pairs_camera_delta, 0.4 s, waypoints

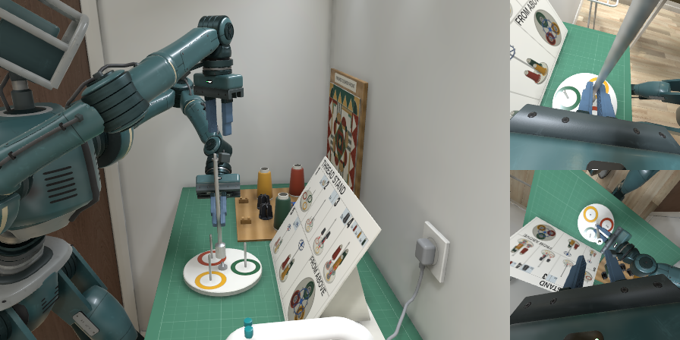R -80 -94 941, 1 94 33, -75 -21 63, 36. L -89 125 1025, 5 86 -50, -100 4 -4, 9. Base. Camera 605, -1 -94 -33

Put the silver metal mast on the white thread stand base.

R: position x=-1 y=+21 z=+5 | L: position x=+3 y=+5 z=-1 rotation rx=-0.1 ry=+0.0 rz=+0.0 grip=-9 | base forward=+0 left=+0 turn_left=+0.0
